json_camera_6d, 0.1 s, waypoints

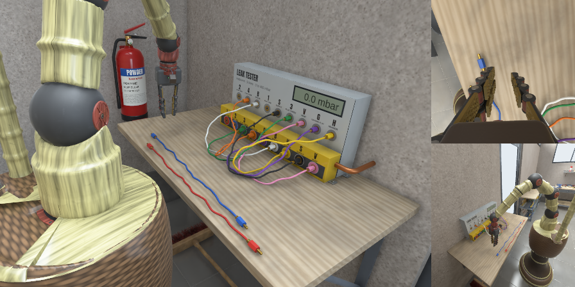R -191 -132 1193, -8 84 53, 93 -13 35, 30. Base. Camera 527, 4 -90 -43
{"arm": {"position": [-0.191, -0.132, 1.193], "rotation": [-0.364, -0.520, 0.773, 0.928, -0.130, 0.350], "gripper": 0.030}, "base": [0.000, 0.000, 0.000]}

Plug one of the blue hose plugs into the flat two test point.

{"arm": {"position": [-0.232, -0.111, 1.192], "rotation": [-0.511, -0.492, 0.705, 0.854, -0.196, 0.482], "gripper": 0.030}, "base": [0.000, 0.000, 0.000]}
